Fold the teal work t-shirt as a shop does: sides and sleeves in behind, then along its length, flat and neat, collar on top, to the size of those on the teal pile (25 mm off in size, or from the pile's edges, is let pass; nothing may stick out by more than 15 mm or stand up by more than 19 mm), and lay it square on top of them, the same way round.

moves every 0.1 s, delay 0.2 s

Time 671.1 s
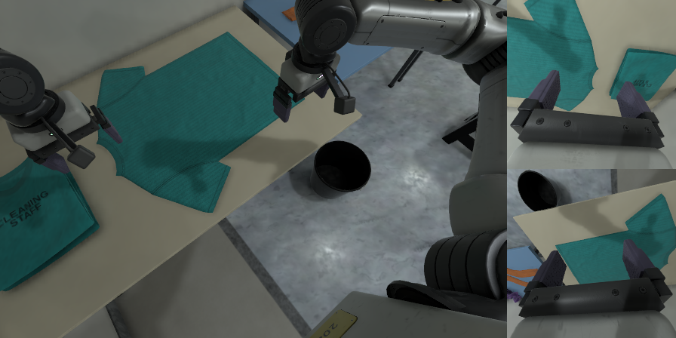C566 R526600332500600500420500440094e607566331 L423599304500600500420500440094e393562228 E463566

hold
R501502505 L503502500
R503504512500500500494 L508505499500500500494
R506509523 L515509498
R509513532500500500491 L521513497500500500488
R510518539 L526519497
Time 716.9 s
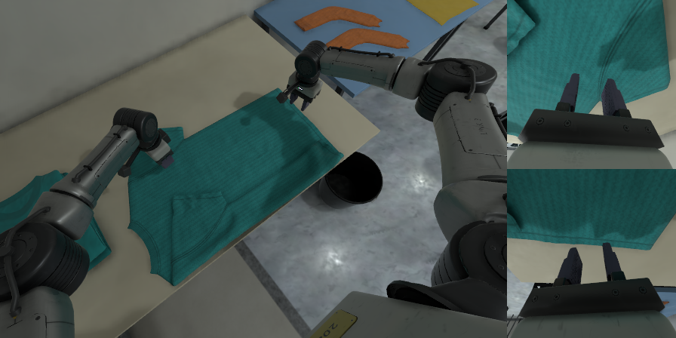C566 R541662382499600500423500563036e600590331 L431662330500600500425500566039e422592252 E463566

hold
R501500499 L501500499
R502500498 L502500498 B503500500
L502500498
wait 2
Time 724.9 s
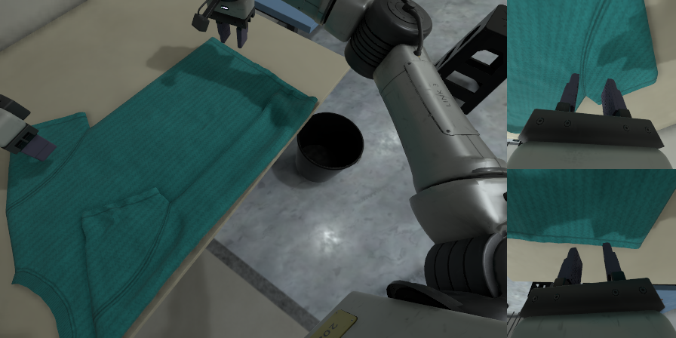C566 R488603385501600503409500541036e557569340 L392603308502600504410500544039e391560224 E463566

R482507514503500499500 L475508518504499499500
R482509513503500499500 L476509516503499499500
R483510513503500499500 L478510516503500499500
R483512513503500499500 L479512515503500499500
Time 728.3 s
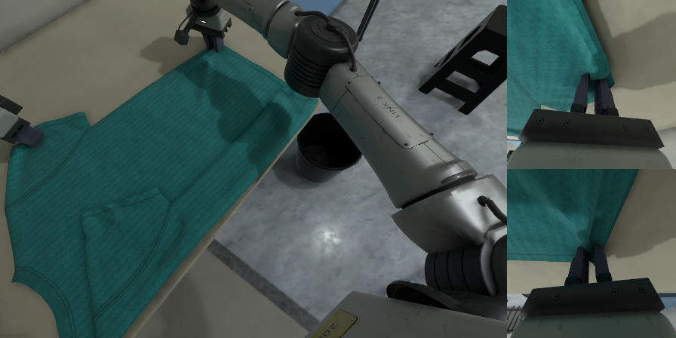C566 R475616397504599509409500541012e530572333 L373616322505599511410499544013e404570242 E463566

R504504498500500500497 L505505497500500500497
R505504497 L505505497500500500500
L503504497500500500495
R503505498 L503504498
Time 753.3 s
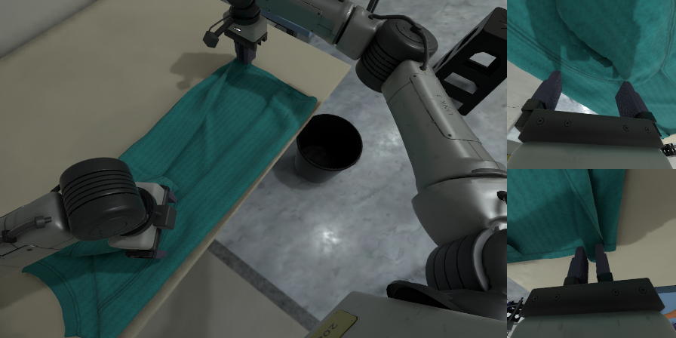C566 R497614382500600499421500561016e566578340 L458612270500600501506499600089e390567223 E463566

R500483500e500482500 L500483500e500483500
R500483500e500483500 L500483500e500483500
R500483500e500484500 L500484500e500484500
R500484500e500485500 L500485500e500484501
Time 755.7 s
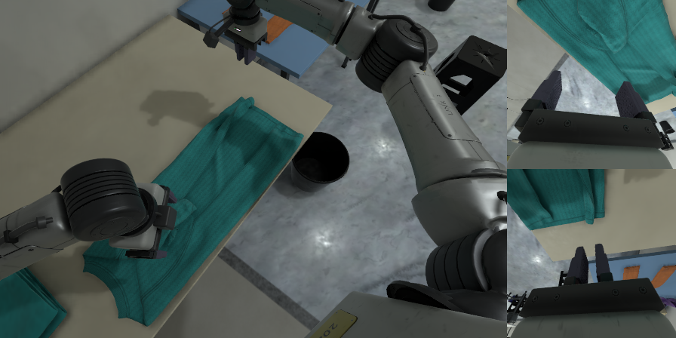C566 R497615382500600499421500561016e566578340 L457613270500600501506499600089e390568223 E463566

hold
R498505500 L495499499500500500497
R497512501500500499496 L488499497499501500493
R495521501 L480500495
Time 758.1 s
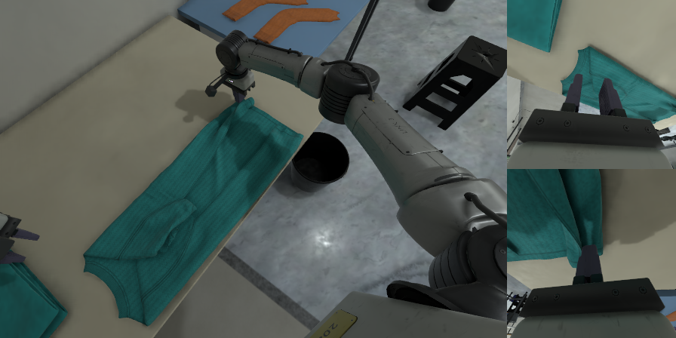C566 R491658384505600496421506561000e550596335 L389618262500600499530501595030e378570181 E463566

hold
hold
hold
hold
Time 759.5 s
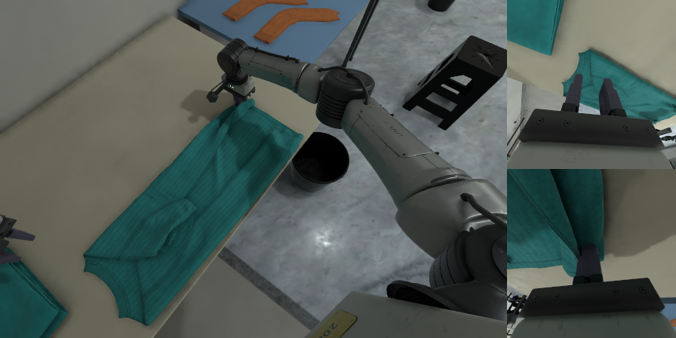C566 R491662384505600496421506561000e549599334 L387618262500600499531501595030e378571181 E463566

hold
R500501500
R500502500
hold
R500502500
hold
R500502499
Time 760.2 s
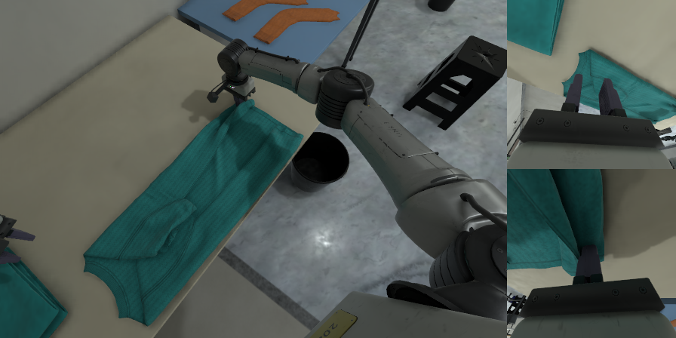C566 R491663384505600496421506561000e549599334 L387618262500600499531501595030e378570181 E463566

hold
hold
R500500500
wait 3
R500500500
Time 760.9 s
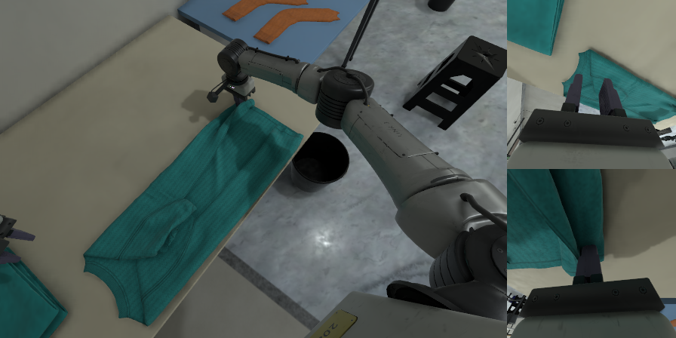C566 R491663384505600496421506561000e549599334 L387618262500600499531501595030e378571181 E463566

hold
hold
hold
hold
R500500500500500500510
R500500500500500500509
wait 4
R501501499500500500509
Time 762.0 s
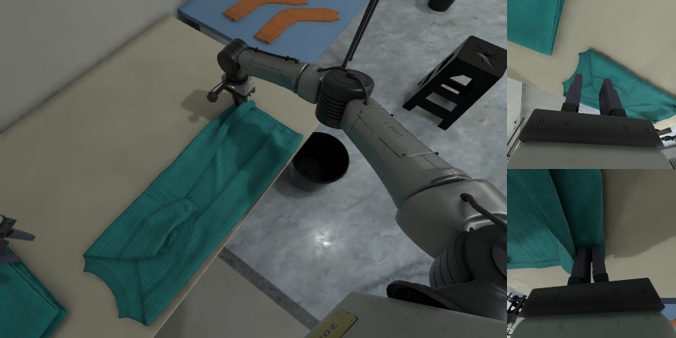C566 R491662384505600496421506561008e549599334 L387618262500600499531501595030e378570181 E463566

R503502498
R505503497500500500517
R505502496
R505501496499500499522
R504501496
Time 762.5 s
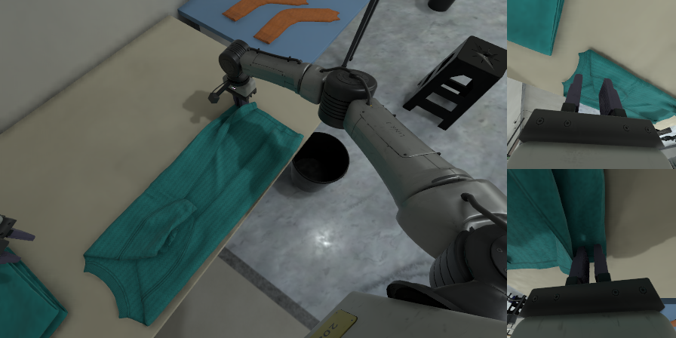C566 R492663383505600497421506561016e551599334 L387618262500600499531501595030e378571181 E463566

R503502496500500500512
R504502496
R505502496500500500509
R505502496
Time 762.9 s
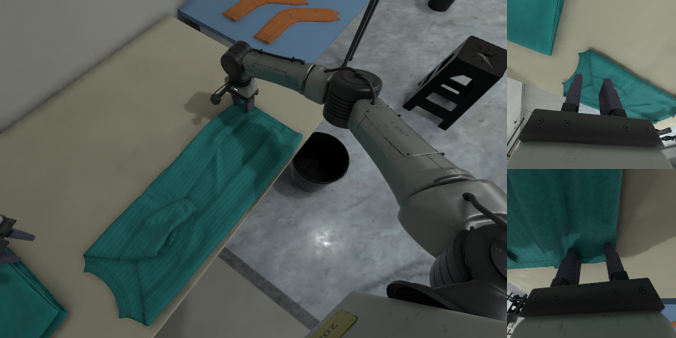C566 R494663382505600496421506561042e553599334 L387618262500600499531501595030e378571181 E463566

R504501497500500500509
R504502497
R504502496499500500509
R505501496
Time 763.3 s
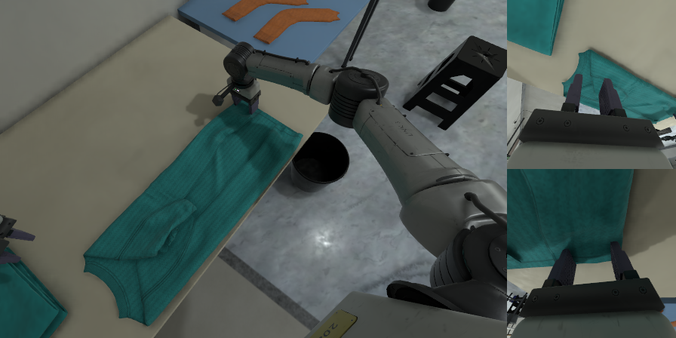C566 R495662381505600497421506561059e557599335 L387618262500600499531501595030e378571181 E463566

R505501496500500499509
R505502496500500499500
R504502496500500500509
R504502496
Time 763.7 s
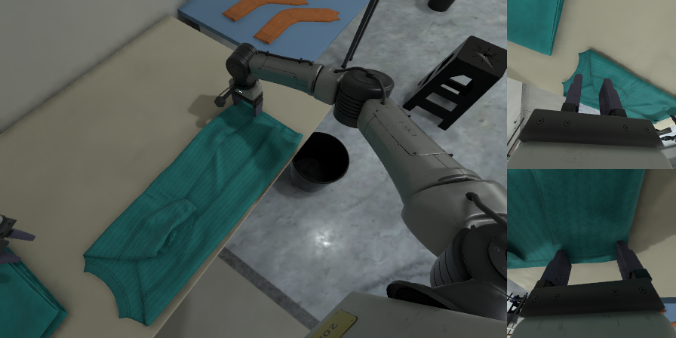C566 R497662379505600497421506561076e560600335 L387618262500600499531501595030e378571181 E463566

R504501496
R505501496
hold
hold
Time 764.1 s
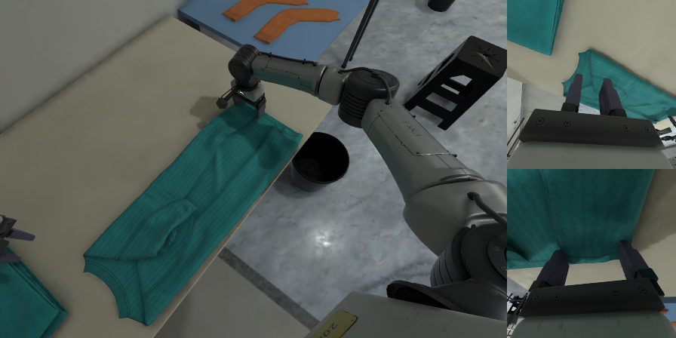C566 R498662378505600497421506562084e562600335 L387618262500600499531501595030e378571181 E463566

R501501499
hold
hold
R500494498500498500500 L504503501500501500506
R500485497500496501500 L508507503501503500519
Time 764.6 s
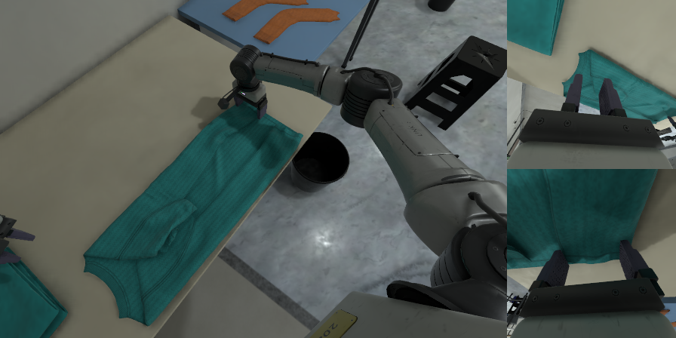C566 R499662378505600497421506561084e564600335 L387618262500600499531501595030e378570181 E463566

R499476495501494503500 L512512505501506500500
R499473493502493504500 L514515506500507500519
R497477487502490503500 L515516507500506500500
R495484481501487501500 L514515507500505500505
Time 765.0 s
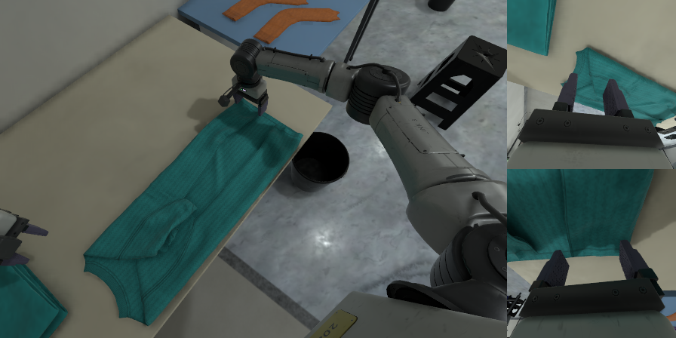C566 R499655376502600498418503556084e567598336 L391621263500600500536500593048e378572182 E463566

R491488473500485500500e505493502 L512514505500504500500
R489490468499484500500 L510512504500503500505
R486491463499485500500 L510512505500503500500
R484493458500485500497 L509512505500503500504
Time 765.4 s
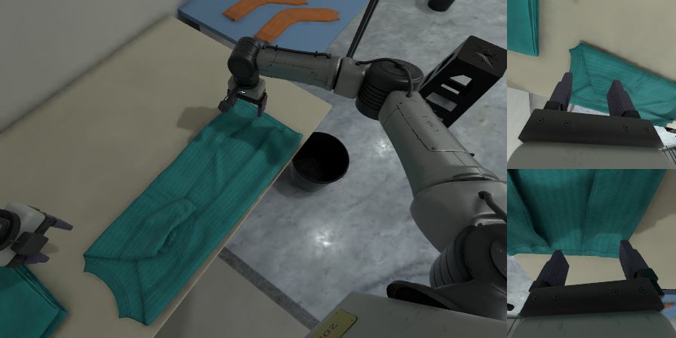C566 R496649367501600500408501540084e571595336 L396627265500600500542500591062e378575186 E463566

R482494454500485500500 L508511504500504500500
R481495451499485500500 L507510503501504500504
R480495450499485500500 L507509503501503500500
R479496449500485500500e481501500 L507509503500503500504
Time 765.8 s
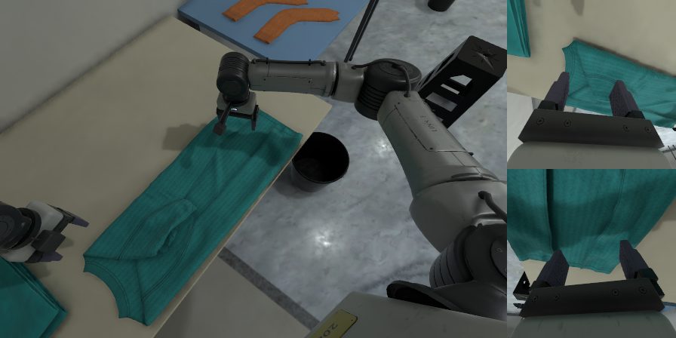C566 R490645350501600500402501519084e570595337 L400632267500600500547500588070e379577189 E463566

R478497449500485500500 L507509504500503500500
R479497450500485500500 L506509504500503500504
R480497452499484500500 L507509503500503500500
R481499454499484500500 L507510503500504500503
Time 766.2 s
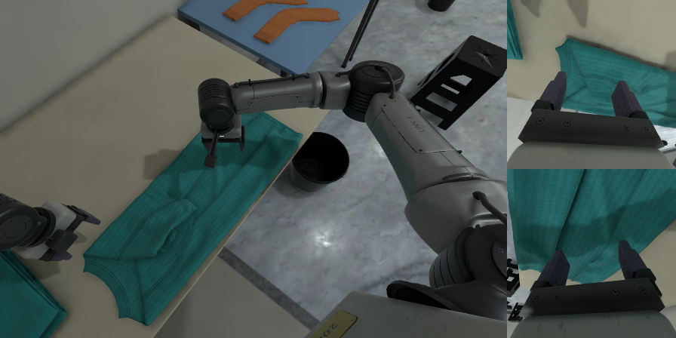C566 R481644329501600500400501497081e563596336 L403636269500600501551500586078e380579191 E463566

R481500458500485500500 L507511503500503500500
R482501460500485500500 L507511503500502500500
R482502461500484500500 L507510503500502500500
R482503462500483500500 L507510503500502500505
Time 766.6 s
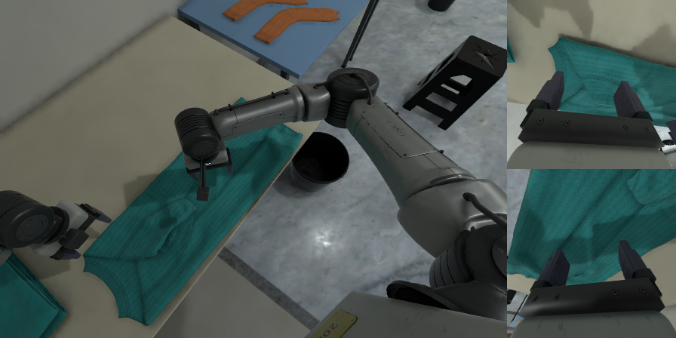C566 R473643310501600500403501475081e552599334 L406640270500600500555500584082e380581193 E463566

R482505462500484500500e469502490 L507510503500502500500
R482506462500484500500 L506510503500502500500
R482507463500484500500 L506510503500502500500
R482508463499484500500 L506510503500502500504
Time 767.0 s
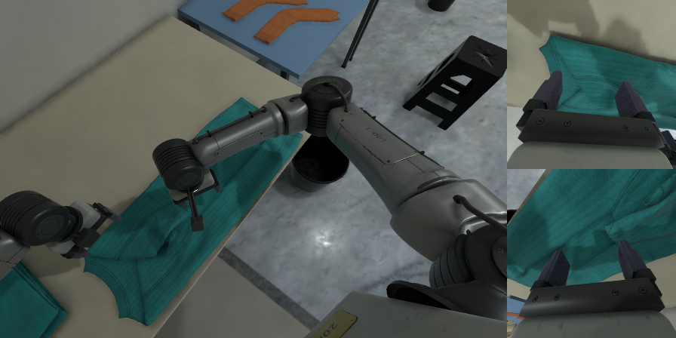C566 R465645294501600501412501453081e540601331 L409644271500600500557500582087e381584195 E463566

R482509463499484500500 L506510503500502500500
R482510464500484500500 L506510502500502500500e501502504
R484510468500485500500 L505509502500502500500
R486510472500487500500 L504507502500502500503
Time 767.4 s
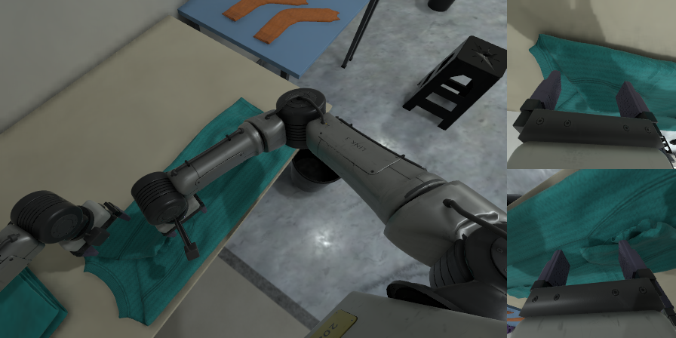C566 R458649279501600500425501434081e527603325 L411649273500600500559500580091e382586198 E463566

R489508479500490500500 L504506502
R492505486500493500500 L503504501
R496502493
hold
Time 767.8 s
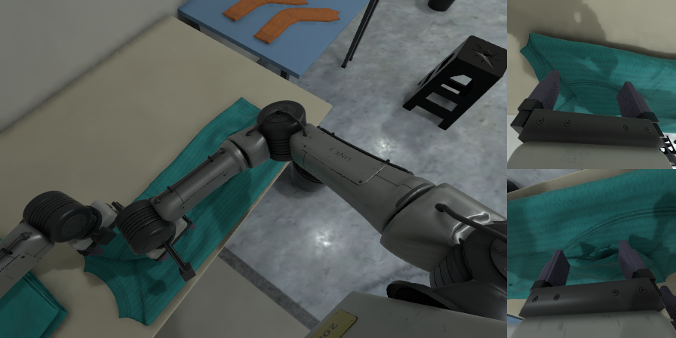C566 R452652268501600501437501422081e517605318 L413651273500600500561500579094e383587200 E463566

L500500500
hold
R500501500 L500501500
R500505500500496500500 L500505500
R500509500500493500500 L500509500500501500500
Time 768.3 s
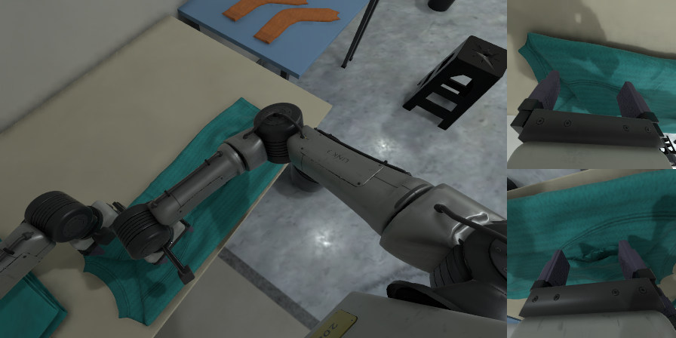C566 R451652267501600501439501421081e516605317 L413651273500600500561500579094e383587200 E463566

R500511500499491501500 L500511500
R500511500499491501503 L500512500
R500511501500491500500 L500512500
R500511500500491500500e500499500 L500512500
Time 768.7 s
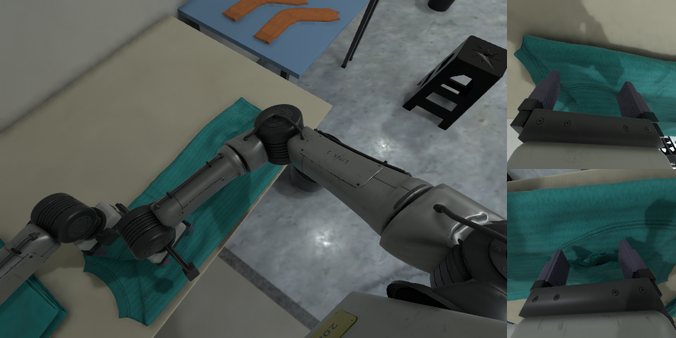C566 R451656267500600500447500415081e516606317 L413655273500600500562500579094e383588200 E463566

R500511500500491500500 L499511500
R500510500500492500500 L500510501
R500506500500495500500 L500507501
R500502500 L500503500
